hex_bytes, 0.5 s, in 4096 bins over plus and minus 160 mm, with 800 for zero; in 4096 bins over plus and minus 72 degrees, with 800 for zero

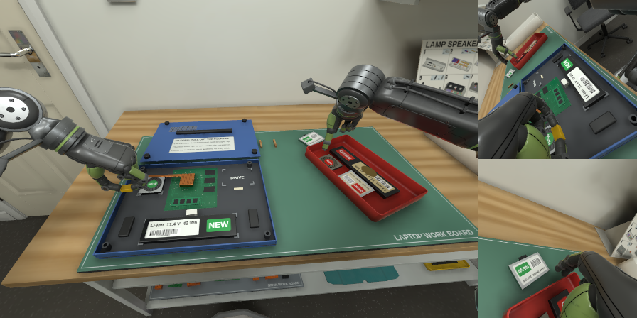R 273 351 473, -1 100 1, 50 0 86, 84, tips 15 -2 124, 24 97 126, 7 96 125, -10 41 66, -21 40 59. L -249 350 274, 1 100 1, -100 1 -8, 10, tips 18 -29 107, 18 -63 108, 6 -45 63, -10 -43 55, -22 -42 50. Base. Head -7 43. Camera 1204, 0 68 73, 100 0 0

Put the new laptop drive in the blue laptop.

A37A0C8AB7FA7FBA8D21D8008008008008008008008008008008008008008008007FB808804800800800FFF800800800800800800800800800800800800800800800800800800800800
